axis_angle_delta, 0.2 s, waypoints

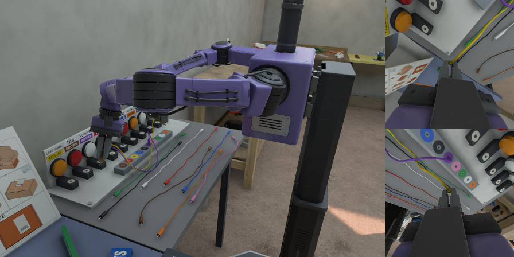R 514 -54 161, 7 -18 -98, 81 -56 16, 9. L 544 316 162, 10 27 -96, -91 -37 -20, 10. Base. Camera -36 1000 634, 33 -85 -40, -92 -38 4

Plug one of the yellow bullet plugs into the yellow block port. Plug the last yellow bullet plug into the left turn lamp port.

right position: 1.6 4.5 1.5; rotation: 0.77 -0.53 -0.34 11.8; gripper: 0.0
left position: 4.2 0.9 1.4; rotation: -0.85 -0.34 0.41 12.3; gripper: 0.0
base: 0.0 0.0 0.0
